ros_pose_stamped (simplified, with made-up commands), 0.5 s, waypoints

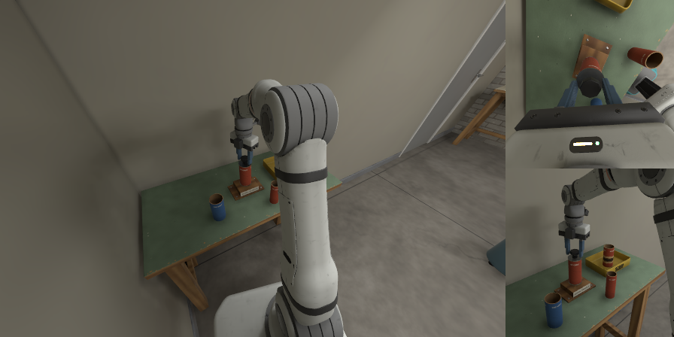R 593 33 184, 1 0 -100, -77 -64 -1, 47. Base. Camera 7 131 624, 75 -17 -64, -22 -97 0
pose: {position: {x: 0.5926, y: 0.0335, z: 0.1839}, orientation: {x: -0.906, y: 0.423, z: -0.003, w: 0.002}}
gripper: {position: 0.0465}
base: {forward: 0.0000, left: 0.0000, turn_left: 0.000}

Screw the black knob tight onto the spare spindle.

pose: {position: {x: 0.5919, y: 0.0334, z: 0.1839}, orientation: {x: -0.991, y: -0.135, z: -0.005, w: -0.002}}
base: {forward: -0.0002, left: 0.0000, turn_left: 0.000}
